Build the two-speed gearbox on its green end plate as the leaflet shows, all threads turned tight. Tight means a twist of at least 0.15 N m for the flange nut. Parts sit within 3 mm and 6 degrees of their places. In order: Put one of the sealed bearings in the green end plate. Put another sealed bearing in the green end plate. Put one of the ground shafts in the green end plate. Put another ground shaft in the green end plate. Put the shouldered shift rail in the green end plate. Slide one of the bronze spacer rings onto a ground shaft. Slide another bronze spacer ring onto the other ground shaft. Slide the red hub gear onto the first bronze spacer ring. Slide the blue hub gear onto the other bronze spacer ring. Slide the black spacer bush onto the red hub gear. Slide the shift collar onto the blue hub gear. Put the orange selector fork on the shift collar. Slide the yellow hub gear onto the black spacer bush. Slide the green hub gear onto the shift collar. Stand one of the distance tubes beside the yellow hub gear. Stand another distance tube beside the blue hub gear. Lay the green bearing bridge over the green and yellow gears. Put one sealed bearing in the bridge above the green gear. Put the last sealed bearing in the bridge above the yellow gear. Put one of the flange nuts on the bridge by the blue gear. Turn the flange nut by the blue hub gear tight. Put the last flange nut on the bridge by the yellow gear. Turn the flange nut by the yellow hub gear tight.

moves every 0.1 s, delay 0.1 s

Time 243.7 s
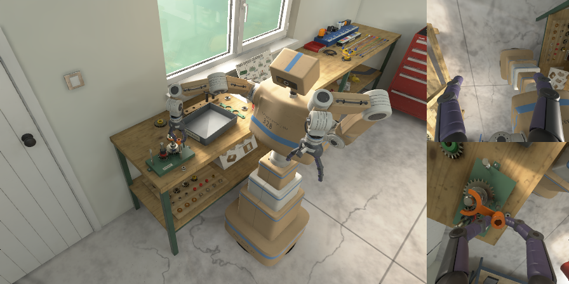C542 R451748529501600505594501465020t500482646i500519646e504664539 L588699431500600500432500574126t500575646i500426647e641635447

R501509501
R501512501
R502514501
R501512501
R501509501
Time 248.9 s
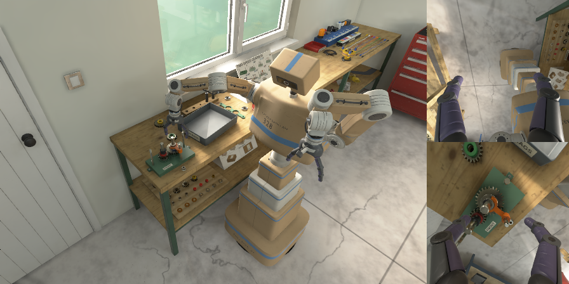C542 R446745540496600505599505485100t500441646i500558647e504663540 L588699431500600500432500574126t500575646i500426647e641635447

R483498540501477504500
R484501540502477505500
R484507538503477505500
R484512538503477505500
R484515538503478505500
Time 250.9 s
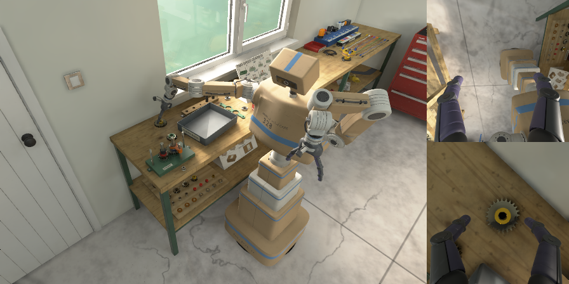C542 R408773618460591502508502600100t500441646i500558647e475695581 L588699431500600500432500574126t500575646i500426647e641635447

R499500506
R500499503501499500500
R500499501
hold
hold
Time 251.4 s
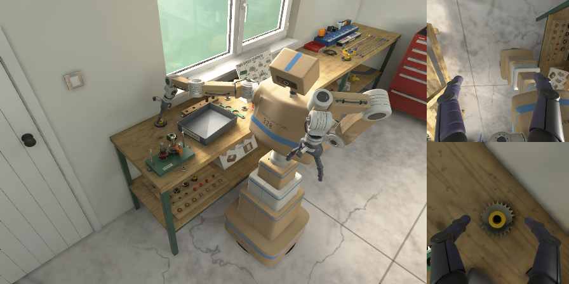C542 R407774620459591502504500600100t500441646i500558647e475697585 L588699431500600500432500574126t500575646i500426647e641635447

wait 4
R502497499
hold
hold
hold
R502504500500496501500
R503509500500493501500
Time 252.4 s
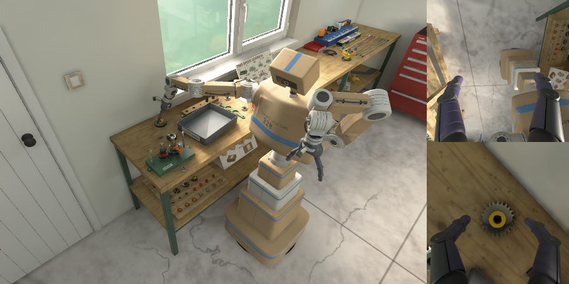C542 R407774620458591502504500600100t500441646i500558647e475697584 L588699431500600500432500574126t500575646i500426647e641635447

R503515500500491501500
R502518500500490501500
R501518500500493500500
R502515500
R502509499
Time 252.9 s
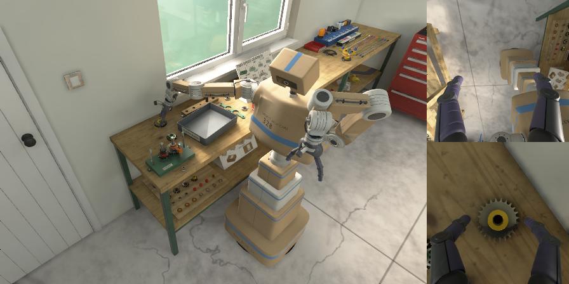C542 R407783620458591496490500599100t500441646i500558647e475703589 L588699431500600500432500574126t500575646i500426647e641635447

R501504500
R501501500
R502499500
hold
hold
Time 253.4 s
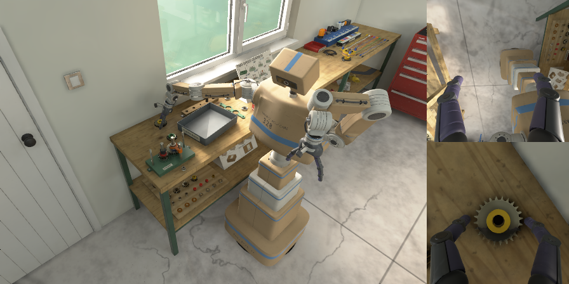C542 R407786620458591496489500599100t500441646i500558647e476706590 L588699431500600500432500574126t500575646i500426647e641635447

Rt500507500i500494500
Rt500513500i500488500
Ri500488500
Ri500488500
Rt500499500
Rt500515500i500469497
Rt500530496i500450488
Rt500536494i500446484
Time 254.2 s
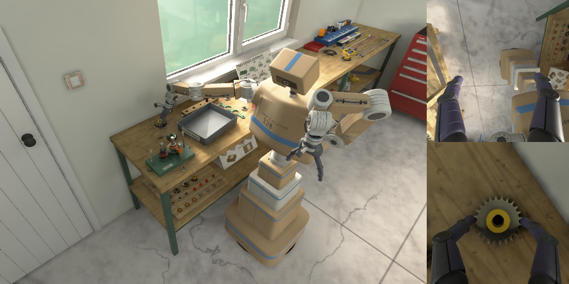C542 R407786620458591496489500599082t500450646i500548647e476706590 L588699431500600500432500574126t500575646i500426647e641635447

Rt500539492i500445481
Rt500540491
hold
Rt500538492i500445481
hold
R502497500
R502490498500499501500
R504482494e498487492
R507475484500498501500i500444480
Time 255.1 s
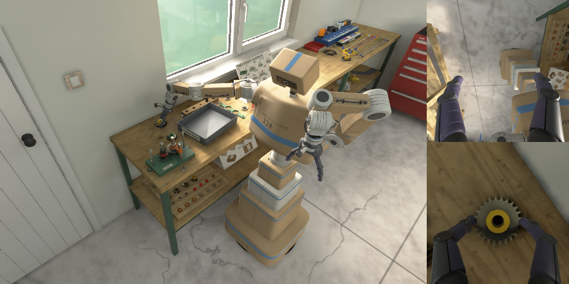C542 R408785620458591495489500599077t500452646i500546647e475705589 L588699431500600500432500574126t500575646i500426647e641635447

R511471473500496500500
R514470463500495500500
R515472458500494500500
R516472456500493500500e509477462
R517471455500493500500e513468463
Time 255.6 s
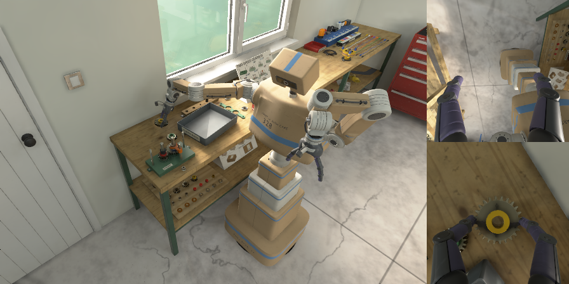C542 R413773604458590492482500598076t500452646i500545647e476696572 L588699431500600500432500574126t500575646i500426647e642635447

R517472456500494500500t500539491i500443478e515471466
R517472454500493500500e518473467
R516473455500493500500e520474470
R516472454500493500500e522477471
R516472455500494500500e523480473
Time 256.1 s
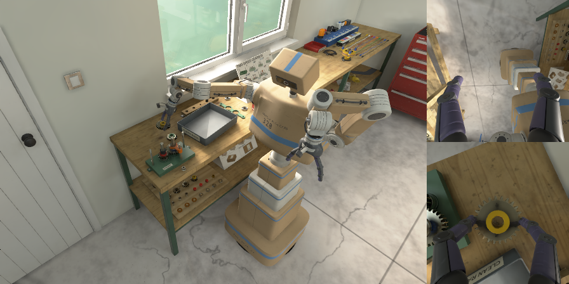C542 R421760580459590487470500595076t500453646i500545647e485681553 L588699431500600500432500574126t500575646i500426647e641635447

R517472455500494500500e525477477
R517472455500493500500e526478479
R516473457500493500500e525484480
R514479462499495500500e522488484
R512486469500496500500e518487491
